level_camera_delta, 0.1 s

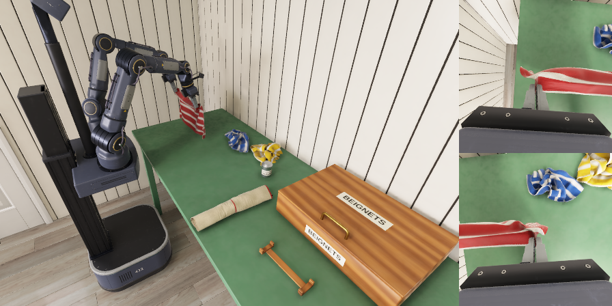R -194 539 1320, 23 96 15, 53 0 -85, 3. L -359 540 1585, 23 96 14, 53 0 -85, 3. Base. Camera 794, 0 55 84, 100 1 0

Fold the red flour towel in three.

R519487512502500498501 L520487512502500498501 B500500500
